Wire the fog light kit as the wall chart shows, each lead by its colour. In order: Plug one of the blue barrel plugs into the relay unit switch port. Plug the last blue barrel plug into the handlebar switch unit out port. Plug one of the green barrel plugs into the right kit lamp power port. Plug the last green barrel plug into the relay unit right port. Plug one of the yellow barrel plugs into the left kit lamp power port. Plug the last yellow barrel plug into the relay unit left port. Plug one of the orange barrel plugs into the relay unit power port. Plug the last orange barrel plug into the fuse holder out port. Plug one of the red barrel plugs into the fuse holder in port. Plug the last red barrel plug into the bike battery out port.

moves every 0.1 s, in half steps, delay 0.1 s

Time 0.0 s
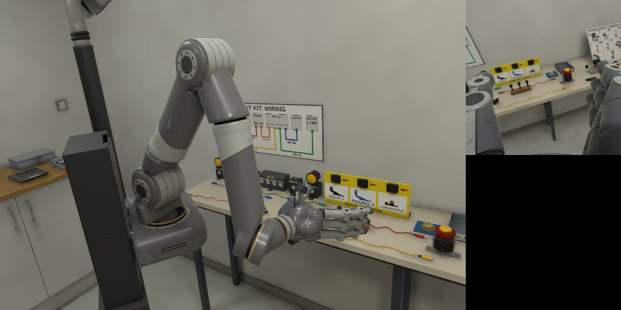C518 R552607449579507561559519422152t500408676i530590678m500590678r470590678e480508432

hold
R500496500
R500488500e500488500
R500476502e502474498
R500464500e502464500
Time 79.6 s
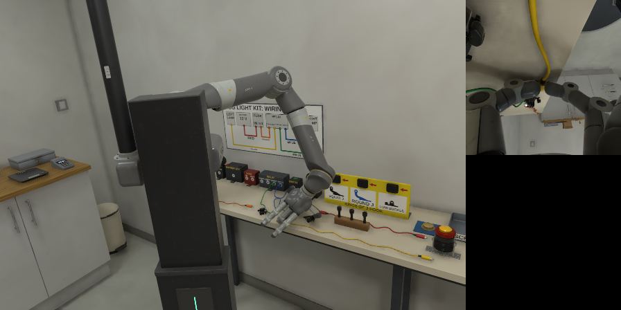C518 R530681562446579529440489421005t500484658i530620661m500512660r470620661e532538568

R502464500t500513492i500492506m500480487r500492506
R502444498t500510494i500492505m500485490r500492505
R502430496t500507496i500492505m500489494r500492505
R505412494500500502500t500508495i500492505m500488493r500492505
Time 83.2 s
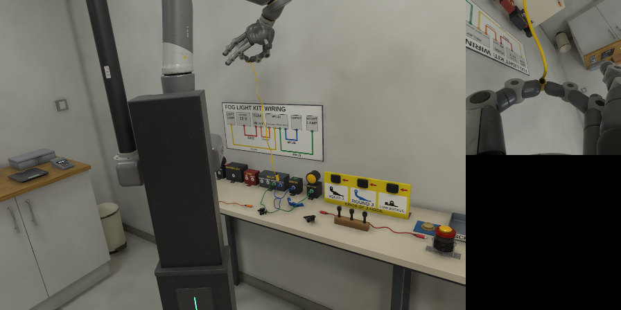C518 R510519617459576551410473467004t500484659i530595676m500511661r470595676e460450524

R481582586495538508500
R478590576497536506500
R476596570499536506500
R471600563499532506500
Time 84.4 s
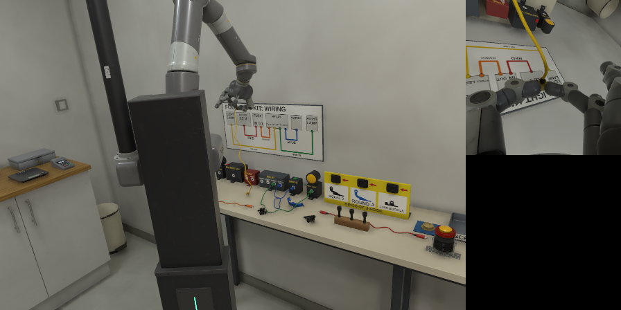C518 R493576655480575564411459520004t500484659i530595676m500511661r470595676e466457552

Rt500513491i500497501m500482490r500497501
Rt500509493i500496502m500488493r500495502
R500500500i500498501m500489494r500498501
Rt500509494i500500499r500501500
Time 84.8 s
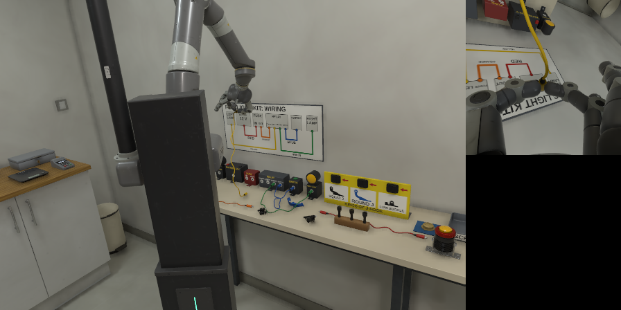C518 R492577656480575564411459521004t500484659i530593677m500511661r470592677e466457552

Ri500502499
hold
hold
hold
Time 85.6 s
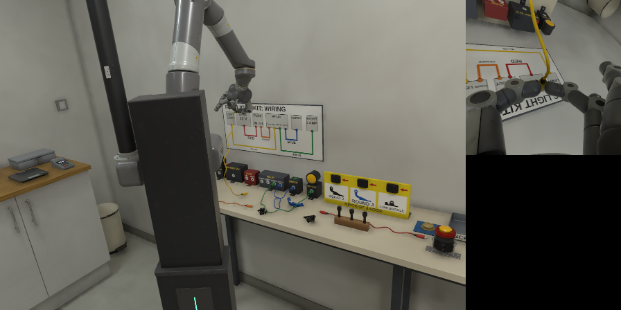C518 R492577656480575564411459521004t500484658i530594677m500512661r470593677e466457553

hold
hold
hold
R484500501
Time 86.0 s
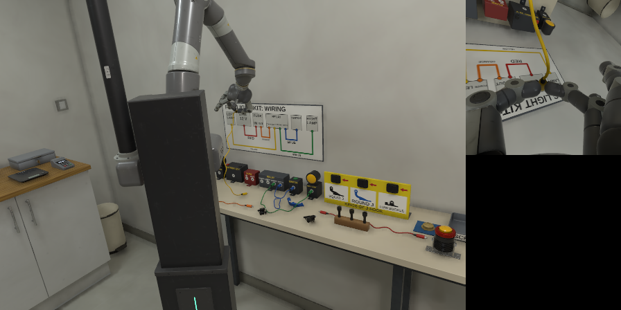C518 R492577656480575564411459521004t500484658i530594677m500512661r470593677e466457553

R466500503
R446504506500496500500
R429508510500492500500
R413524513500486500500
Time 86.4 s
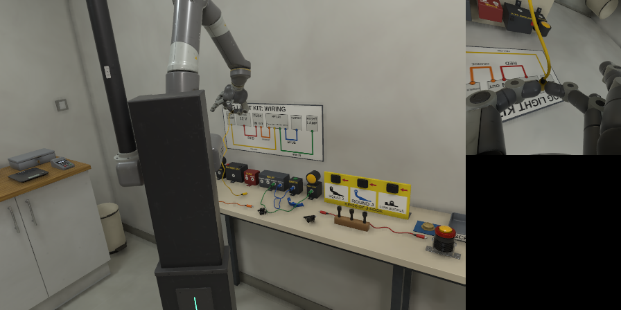C518 R483578657479575563411459519004t500484658i530594677m500512661r470593677e463457552

R403540518500482500500
R403562522500478500500
R414580525500480500500t500509494i500501500m500487493r500501499
R432596530502486500500t500511493m500484491
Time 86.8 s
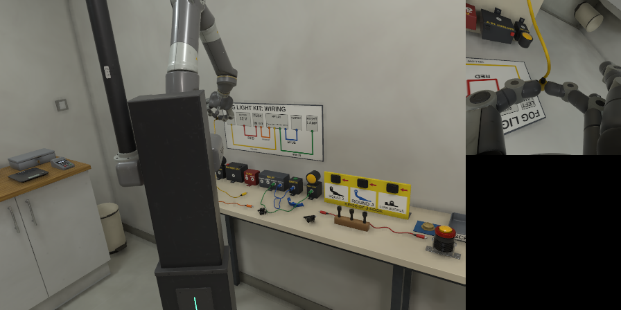C518 R462589661470575559409459506004t500484658i530594677m500512661r470593677e462462563

R450608530t500512492m500482489
R464612531502506500500t500514491m500479487r500501500
R477608532502518500500t500516489m500476484e473570585
R485602531500526500500t500517488m500475483e454570578
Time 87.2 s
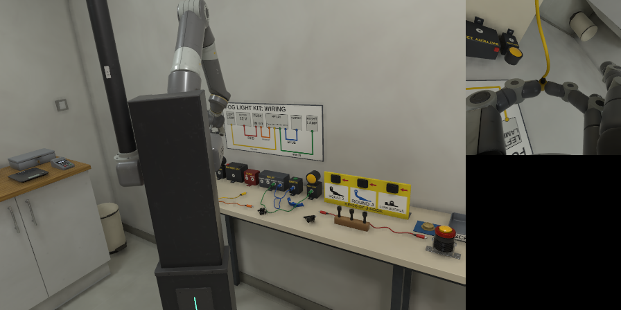C518 R452610667469574559409459504004t500484658i530595677m500512661r470594676e463473578

R491594533500532498500e442570569
R495594533502536498500e429576564
R497596538502540498500e417586559
R500598544502544498500e406594552
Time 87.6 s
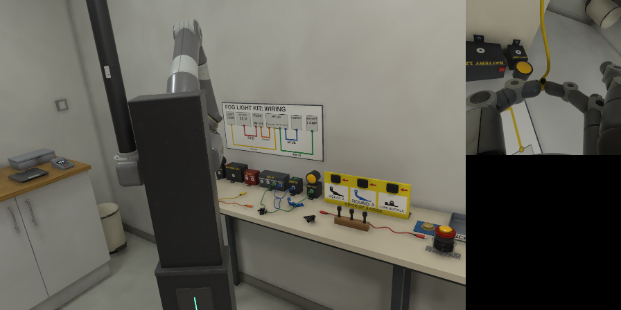C518 R449635676485575565413459527004t500484658i530595677m500512661r470595676e447494598

R500598550502542498500e405604546
R502598552502538498500
R506588546502528498500
R507572538502518498500
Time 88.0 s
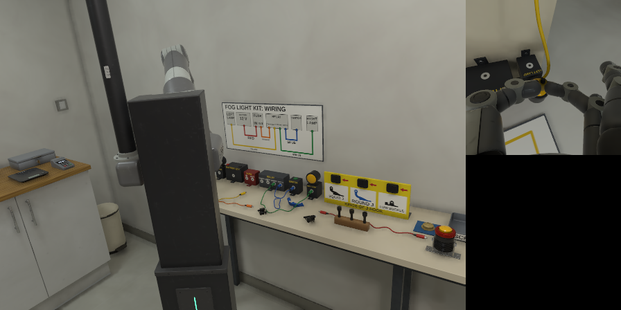C518 R450657687504575566424459551004t500484658i530595677m500512661r470595676e431516606

R508552527502510498500
R507536515
R505518508502502500500
Rt500516489m500476484r500499500
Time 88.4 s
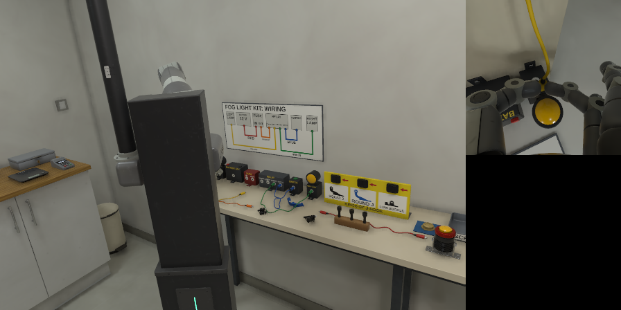C518 R451667691509575566427460555004t500484658i530595677m500512661r470595676e429526608

R502500500t500513491i500498500m500481488r500497501
Rt500509493i500497501m500487492r500495502
Rt500508494m500488493r500498501
Rr500501500
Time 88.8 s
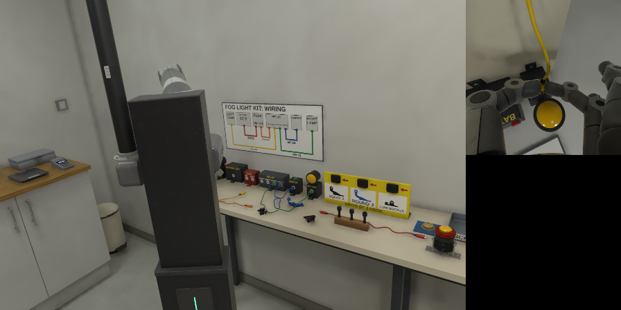C518 R451668692509574566428459556004t500484658i530592677m500512661r470591678e429527608

R500504500i500501499
R502516500502498498500
R502524500504498498500
R502520504
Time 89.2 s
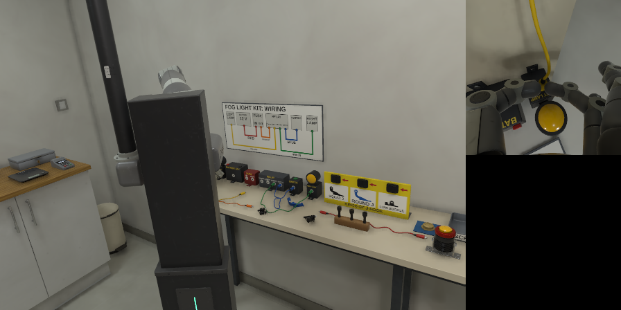C518 R451671692509574567427460555004t500484658i530593677m500512661r470593677e428528609

R507514507
R511508511i500501500r500501499
R509504513
R507502509
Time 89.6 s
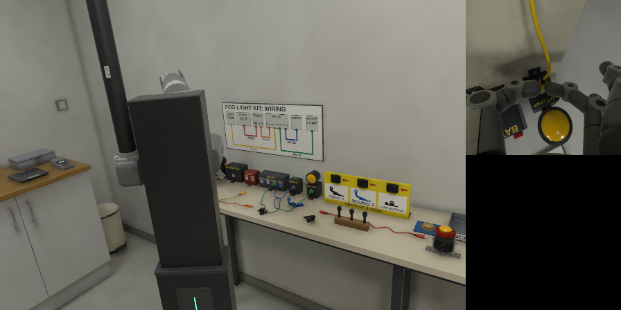C518 R453673694509573568427459554004t500484658i530594676m500512661r470593677e429533610

R505500508
R504500506
R504498506t500509494m500487492
R504498506t500511493m500484490
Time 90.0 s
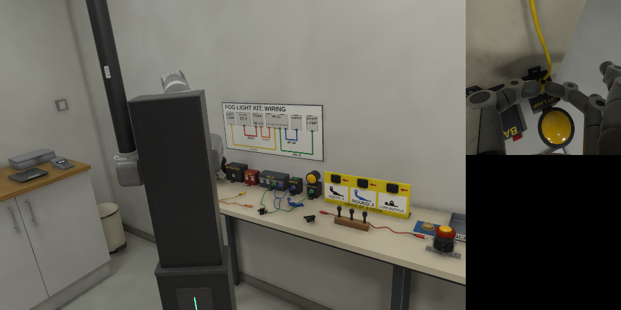C518 R454674695509573567427459554004t500484658i530594676m500512661r470594676e430533610

R507498507t500512492m500482488
Rt500514491m500479486
R507498507t500515490m500477484
Rt500516489m500474482
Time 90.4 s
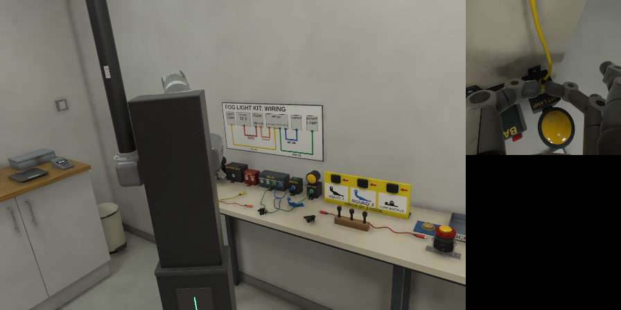C518 R454674695509573567427459554004t500484658i530594676m500512661r470594676e431533610

R509496511
R518496523
R522496526
hold
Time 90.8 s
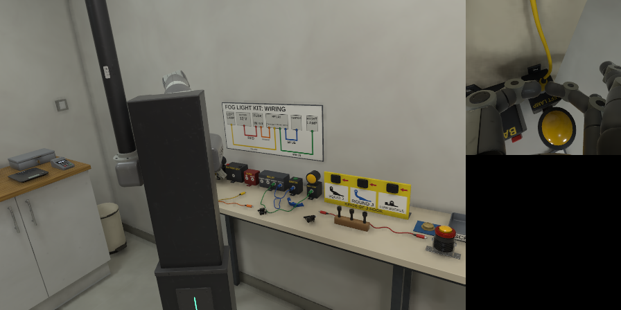C518 R455674697509574567427459555004t500485657i530594676m500512661r470594676e432534610

hold
hold
R509496513
hold
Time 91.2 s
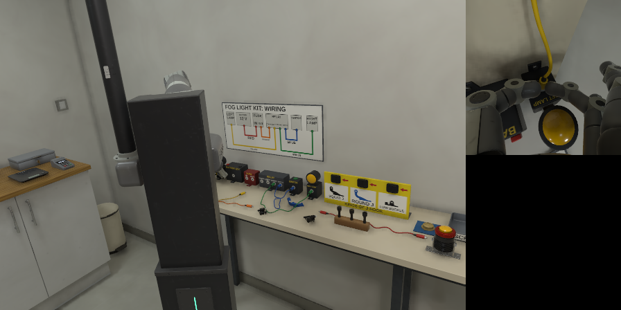C518 R456673698509574567427459554004t500485657i530594676m500512661r470594676e433534611

R507498509
R502498502
R498500498
R498500496
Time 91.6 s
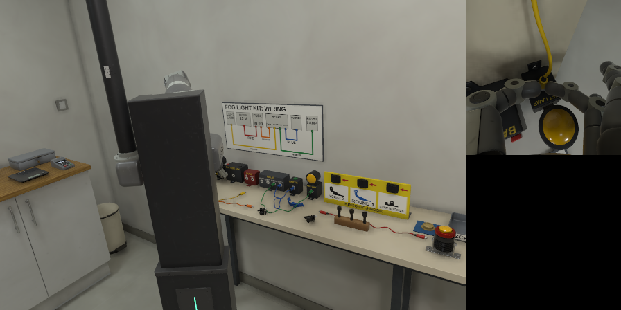C518 R456673698509573567427459554004t500485658i530594676m500512661r470594676e433534611

R500500498t500509495m500484491
R500500500t500501499m500498499
Rt500499500m500501500
R502500500t500497500m500503500
Rt500496500m500505500
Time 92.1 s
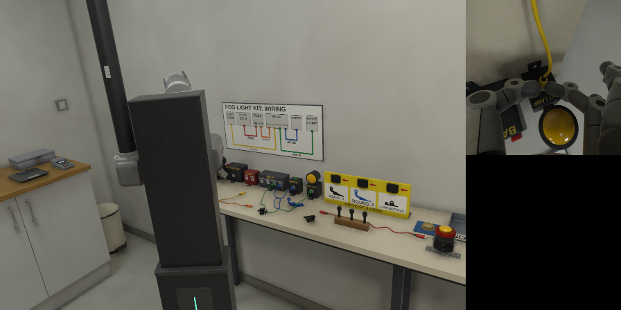C518 R456673698509573568427459554004t500484658i530594676m500512661r470594676e433534611

R500500500t500495500i500507497m500507500r500507497
Rt500497500i500517491m500505499r500518490
Ri500520488m500502499r500520489
Ri500519487r500519487
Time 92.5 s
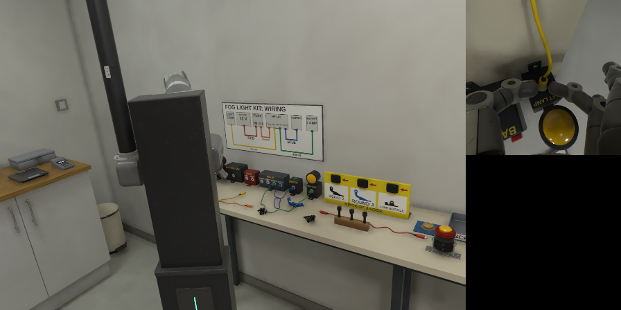C518 R456673698509573568427459554015t500480658i530605671m500519661r470605671e433534611

R501492494500504502500i500514489r500514490
R502480478500510506500i500510492r500509493
R503470462501524514500r500505496
R508470447504546524500i500503498r500502498
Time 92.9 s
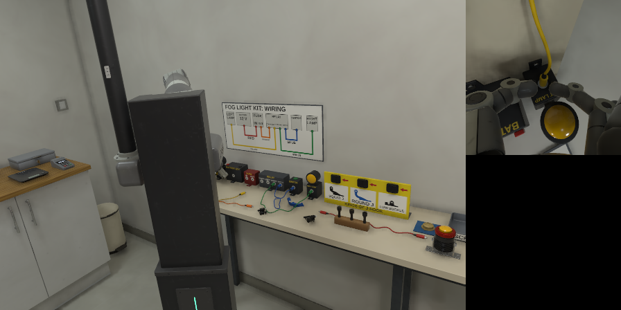C518 R457671694511573567432456559016t500479658i530622659m500519660r470623659e432529610

R511474441509562531500
R515480437515572537500
R517484436519576537500
R519490438523576536500
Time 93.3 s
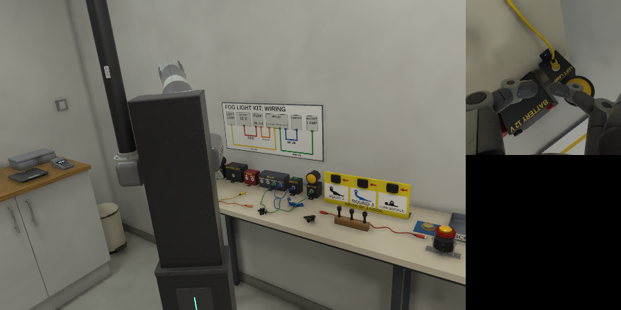C518 R460665681524572565480438576016t500479658i530625657m500519660r470624657e429521607

R515494443525574536500
R519496444529574534500
R519496444531574536500
R517500442531572538500
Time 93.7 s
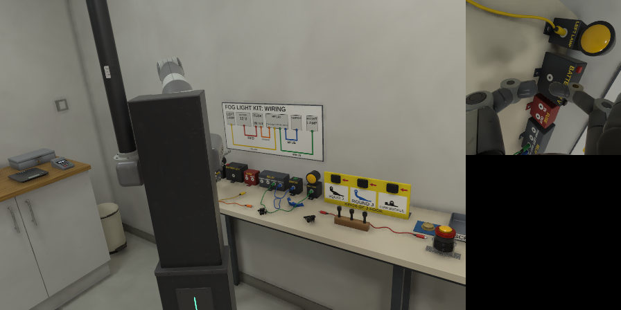C518 R464663668541568561539427556016t500479658i530624657m500519660r470624657e429519607

R519502444531572538500
R521504444531572538500
R519504444531570538500
R519506442533570535500
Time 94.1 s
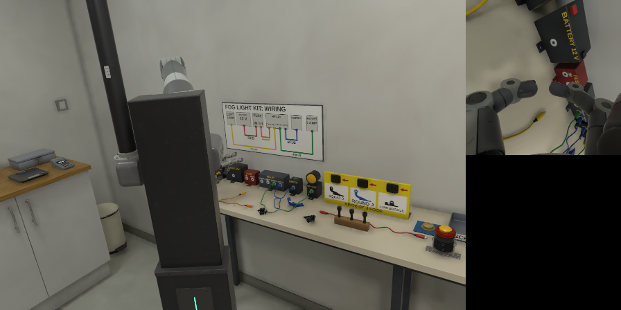C518 R468663657551568553575435512016t500479658i530624657m500519660r470624657e432518607

R523508440535570531500e520504504
R525510438537572529500
R525514438538568525500
R523518440538560519500
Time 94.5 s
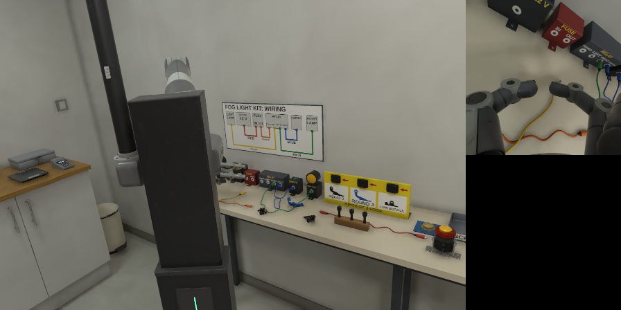C518 R474665641560569540576465446016t500479658i530624657m500519660r470624657e436519608

R522520448531548513500
R519520464521532508500
R514518479510518505500
R507510491504508502500
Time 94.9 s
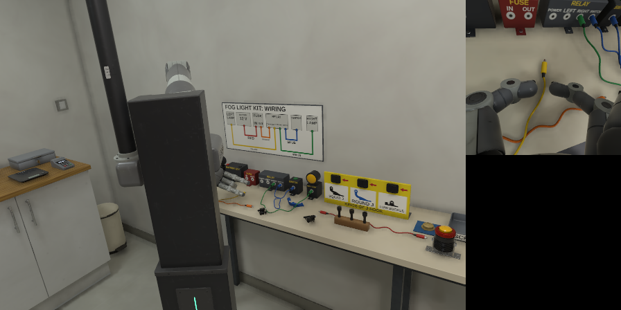C518 R478669631565568534558484420016t500479658i530624657m500519660r470624657e436523609

hold
hold
hold
R517512511e521512506
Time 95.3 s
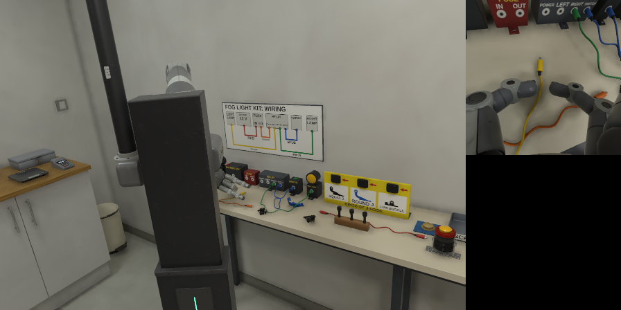C518 R479670630566567533555486418016t500479658i530624657m500519660r470624657e436525609

R532524519
R538530525
R538530523
R530526520
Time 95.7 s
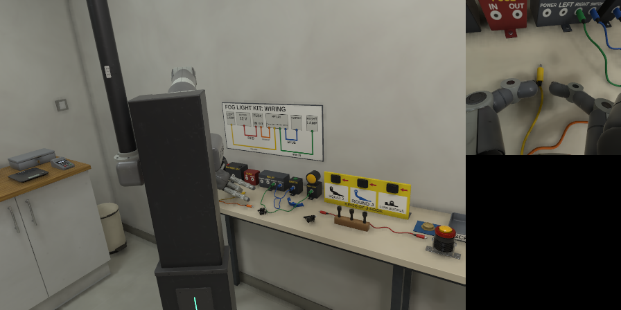C518 R485676635566567533555486418016t500479658i530624657m500519660r470624657e440529611

R521524514t500504500m500495499
R511518507t500505500
R504512500m500495500
R500504500t500504500m500495500
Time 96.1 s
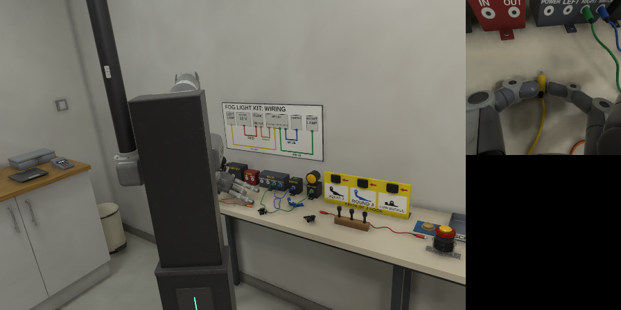C518 R489680637566567533555486418009t500483658i530624657m500515660r470624657e443535612

Rt500503500m500495500
Rt500504500m500495500
Rt500500499m500498498r500499501
Rt500502498i500497502m500495496r500495505
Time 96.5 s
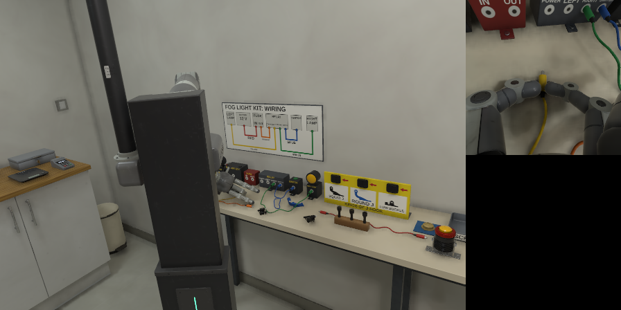C518 R489681637566567533555486418004t500485659i530624657m500512661r470624657e443535612

Rt500503497i500492506m500492495r500493506
Ri500493506m500493496r500493506
R500498500t500506496i500492506m500489494r500492506
R500488500t500511493i500492506m500482489r500492506
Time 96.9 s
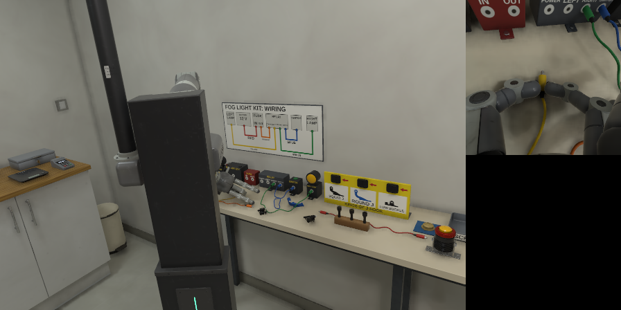C518 R489681637566567533555486418005t500484658i530618663m500512660r470619662e444535612

R502474500498498500500t500516490i500492506m500475484r500492506
R506460496492492497500i500492505m500475483r500492505
R515454491485488493500t500517489i500492505m500475483r500492505
R537466491479484488500i500493504r500492505
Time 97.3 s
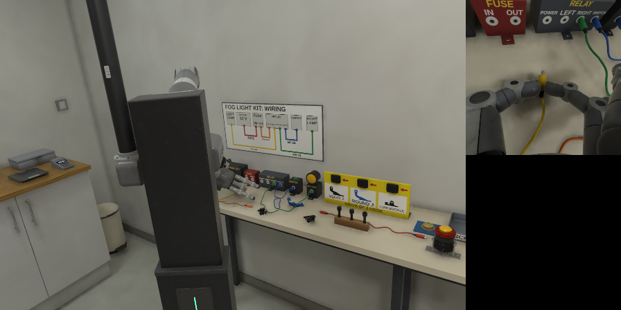C518 R491673636566568532559480422004t500484659i530606671m500511660r470608670e444527611

R560488493473480484500i500493504r500492505e526492500
R574504500470478482500
R581508509470476480500
R569504512476480482500i500497501r500499500
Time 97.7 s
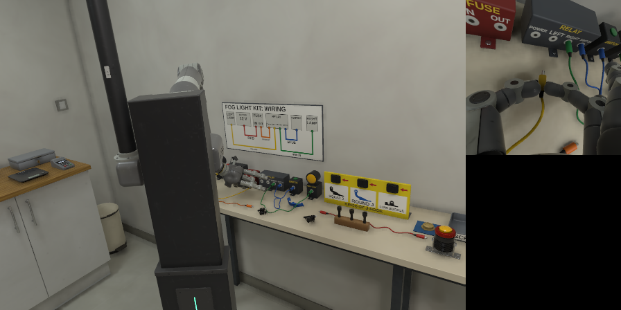C518 R504672636569566529566459437004t500484659i530600674m500511660r470600674e448527611

R553498514485486485500
R538500517493492491500i500497501r500499500
R525506516i500497501r500497501
R513504511
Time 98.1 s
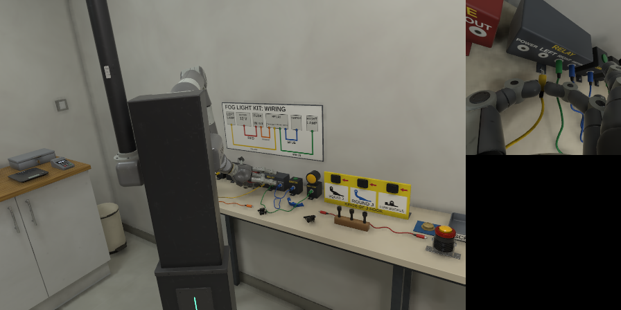C518 R516672639572562529567447448004t500484659i530596676m500511660r470598675e451532612

Rr500496501
hold
hold
R504502506500494500500
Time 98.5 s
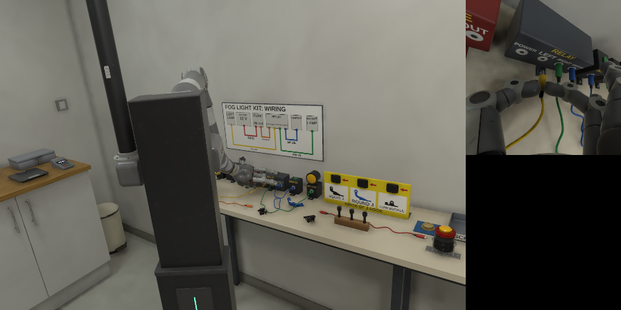C518 R516672640572562530567447448004t500484659i530595676m500511660r470594676e452532612

R509504511498492502500
R513502513
R513500517500498500500
R511500513
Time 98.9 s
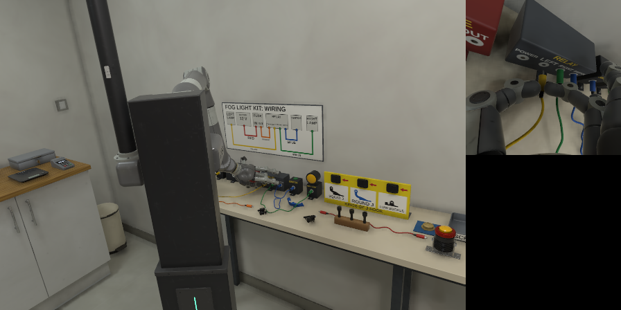C518 R518673642571563532569447451004t500484659i530595676m500511660r470594676e454532612

R509500509
R506500505
R504500504
R504498506
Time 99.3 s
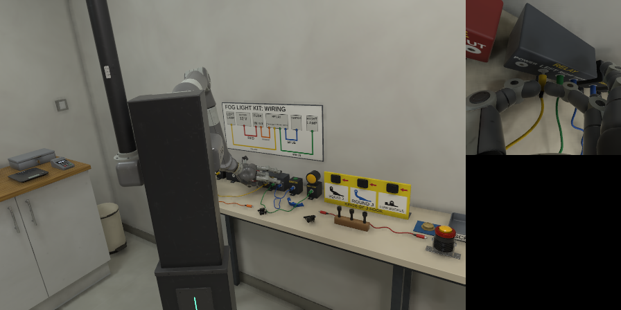C518 R520673644571563532569447451004t500484659i530595676m500511660r470594676e455533612

hold
R504498506
R506498505
R506498505500500500500
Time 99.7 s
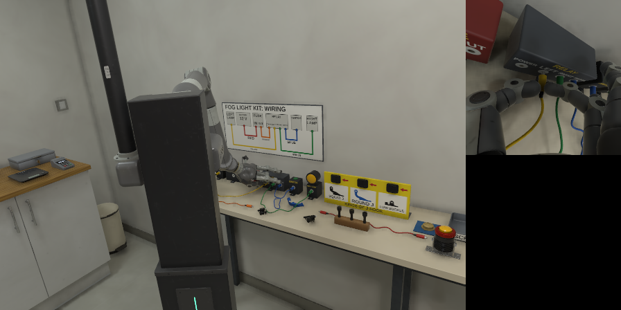C518 R520673645571563532569447451004t500484659i530595676m500511660r470594676e455532612

R507498509
R513498517
R520498524e518500499
R520496524t500518488m500476485
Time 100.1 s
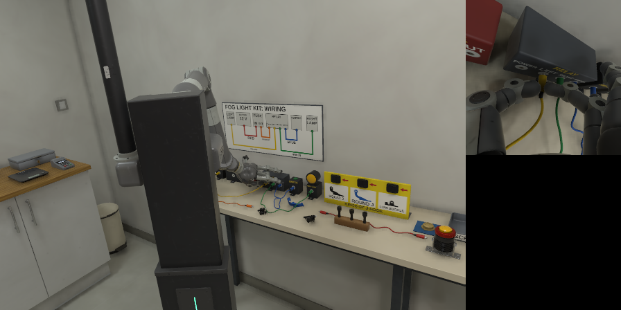C518 R521673646571564531570447452004t500484659i530595676m500511660r470594676e456532612

hold
hold
hold
R502498504
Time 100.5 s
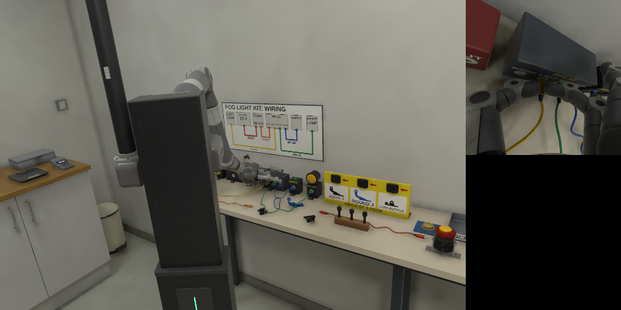C518 R522673647570564531570447452004t500484659i530595676m500511660r470594676e457532612

R498500498
R498500498
R498500498t500514490m500481489
Rt500505497m500493497
R500500500t500499500m500501500
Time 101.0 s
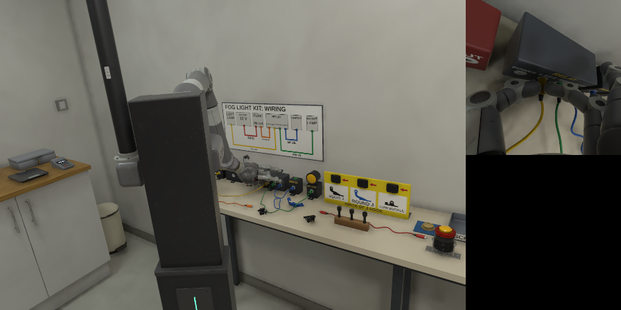C518 R522673647571563532569447451004t500484659i530595676m500511660r470594676e457533612

Rt500497500m500502500
Rt500496500m500504500
Rt500494500i500505497m500507500r500506498
Rt500497499i500516492r500515492
Ri500517491m500503500r500517491
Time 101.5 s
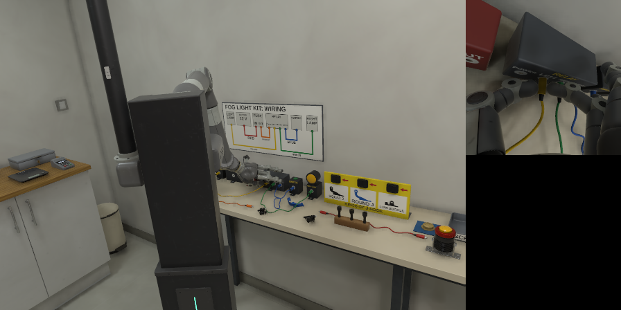C518 R522673647571563532569447451015t500479659i530601673m500517660r470600673e457533612

Ri500519488m500501500r500516490
R498498500i500514490r500514490
R485490493500504502500t500501500i500511491r500512491
R468480483502512502500r500509493
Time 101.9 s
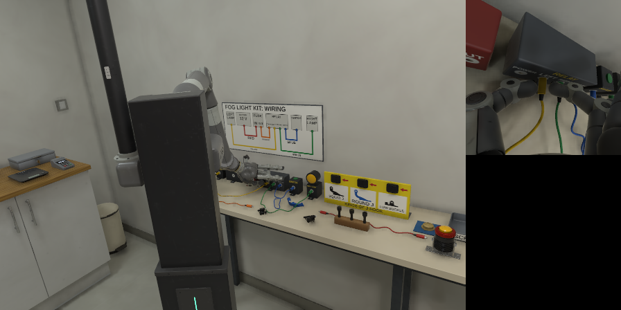C518 R520672646571564531569447451015t500479658i530621660m500518660r470620661e456531612

R453474468508532505500i500503497
R440478453513554509500i500502498e473466494
R437482447517568509500r500501499e506476496
R439488443521576506500e510486497
